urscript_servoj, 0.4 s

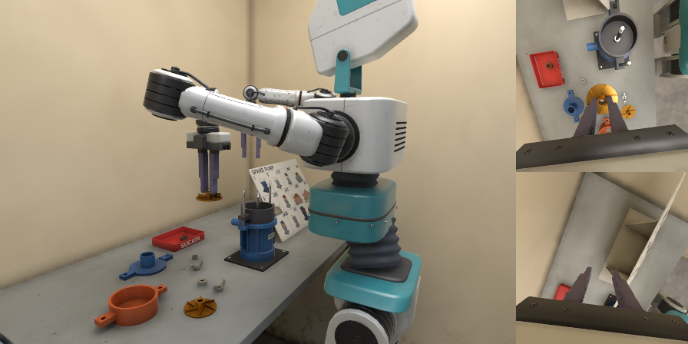R joints 116 36 -109 64 -70 96 -80, 566 -300 303, 0 0 -100, -97 -26 0, 50. L joints 110 39 -97 107 -74 91 -24, 424 149 252, 0 0 -100, -100 2 0, 23. Torso joints 393. Base. Camera -190 880 457, 51 -84 -16, -85 -52 1
servoj([2.0183, 0.6346, -1.9096, 1.1184, -1.2247, 1.6714, -1.3932]) # right
rq_move(155) # right
servoj([1.9148, 0.6727, -1.6928, 1.8648, -1.2891, 1.5823, -0.4150]) # left
rq_move(208) # left
set_torso([0.393])
set_base([0.000, 0.000, 0.0000])

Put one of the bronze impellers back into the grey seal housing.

servoj([2.0154, 0.6375, -1.9105, 1.1238, -1.2259, 1.6663, -1.3911]) # right
servoj([1.9989, 0.4803, -1.6300, 1.8397, -1.1695, 1.6034, -0.2376]) # left
rq_move(254) # left
set_torso([0.396])
set_base([0.000, 0.000, -0.0001])
